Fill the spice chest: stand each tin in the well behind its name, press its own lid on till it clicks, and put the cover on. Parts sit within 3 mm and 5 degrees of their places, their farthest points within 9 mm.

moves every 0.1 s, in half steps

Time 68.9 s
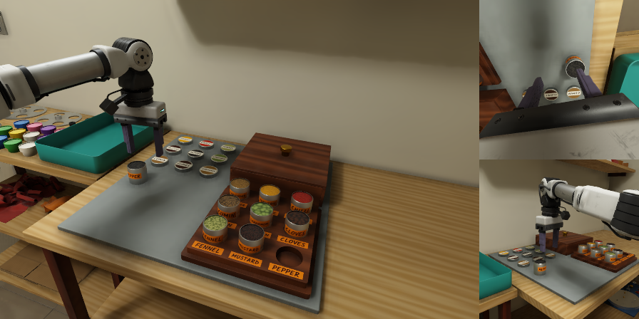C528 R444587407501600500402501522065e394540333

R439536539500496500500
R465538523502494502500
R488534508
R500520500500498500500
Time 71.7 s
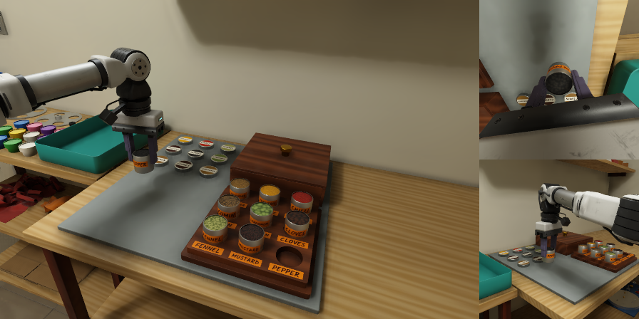C528 R444590405500600500402500518046e393542332

R579456436
R586470432500500500500
R588480430
R590486430
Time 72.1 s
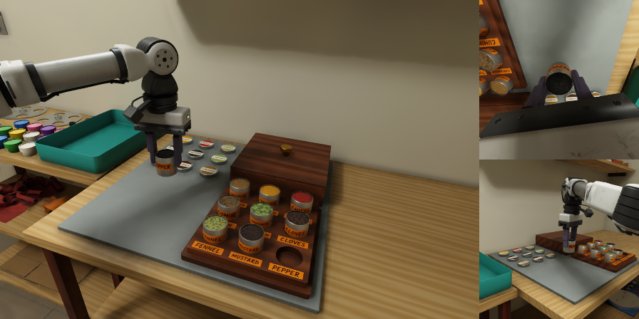C528 R463584391500600501402500518046e394538332

R590490430
R590494430
R588496430
R588498430
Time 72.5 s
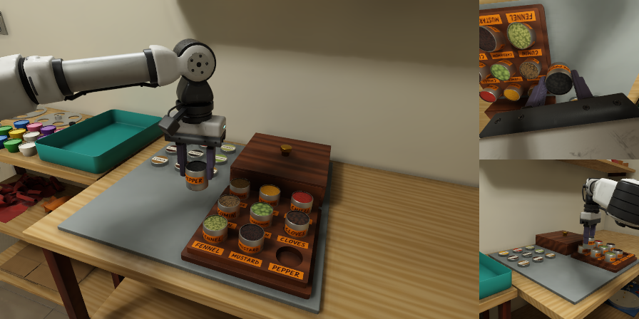C528 R480583378500600500402500518046e401535336

R590500430
R590500430
R590500428
R588500430
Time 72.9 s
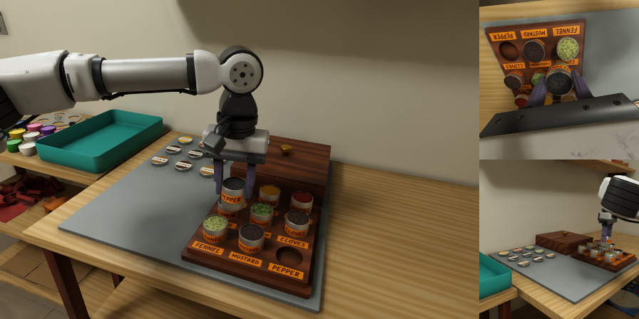C528 R503583361500600500402500518046e413532342

R588500430
R588502430
R586506432500500500500
R569532446
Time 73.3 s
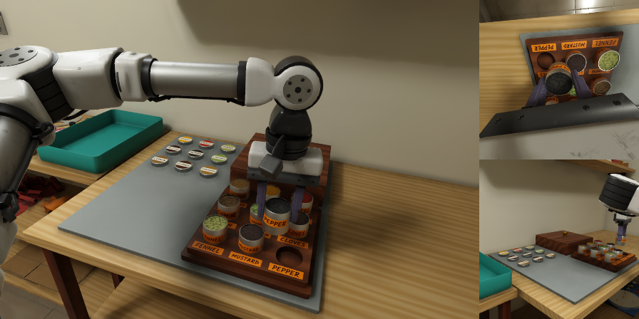C528 R522584346500600500402500518046e429529347

R549556463
R524558483
R508542494
R502522498
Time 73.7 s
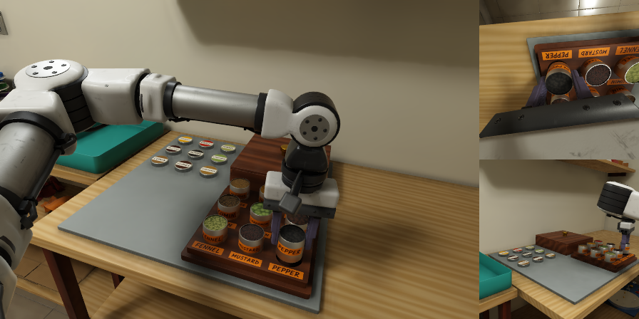C528 R526595343500600500402500518046e436534350

R500506500
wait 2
R500500500
R502502500
R502506502
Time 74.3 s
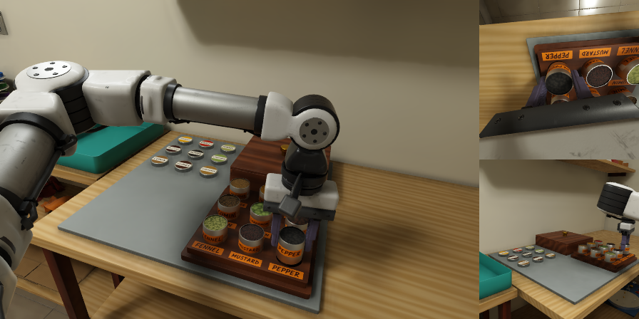C528 R527596343500600500402500518046e437534350

R502510502
R500510500
R500510500
R500512500
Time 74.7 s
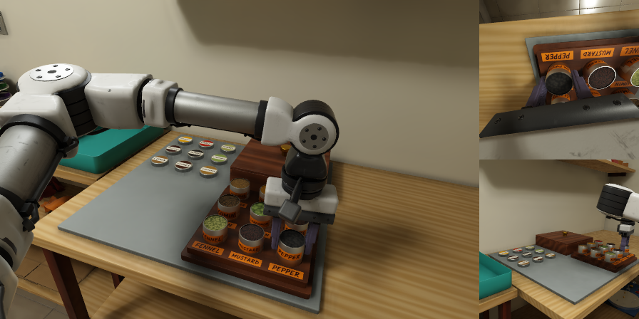C528 R527598343500600500402500518046e437535350

R500512500
R500510500
R500510500
hold
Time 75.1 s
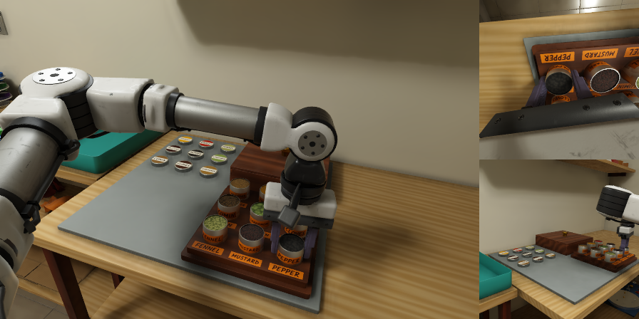C528 R527600343501600500402500518046e437536350

hold
R500504500500500500520
hold
hold
R500502500
